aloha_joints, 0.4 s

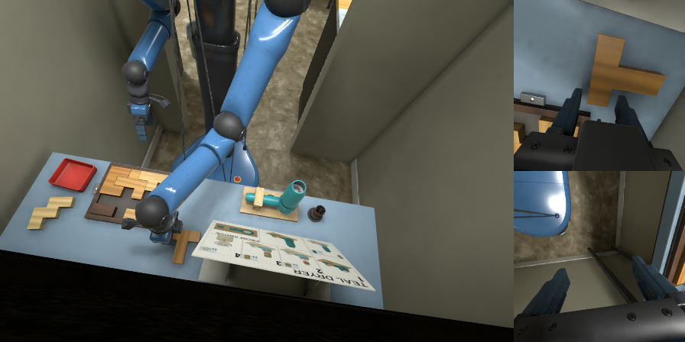R joints 4 -54 142 0 -68 77, 201 -222 25, 34 -2 -94, 93 16 33, 94. L joints -26 34 66 0 -99 116, 577 -23 37, 0 0 -100, 100 1 0, 52. Torso joints 702. Base. Camera 723 173 834, -46 6 -89, -11 99 12
[-0.446, 0.588, 1.148, 0.001, -1.736, 2.023, 0.56, 0.066, -0.939, 2.478, 0.006, -1.194, 1.346, 1.00, 0.702, 0.000, 0.000, 0.000]

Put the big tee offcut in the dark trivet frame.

[-0.446, 0.586, 1.114, 0.001, -1.700, 2.022, 0.56, 0.066, -0.939, 2.478, 0.007, -1.194, 1.346, 1.00, 0.702, 0.000, 0.000, 0.000]
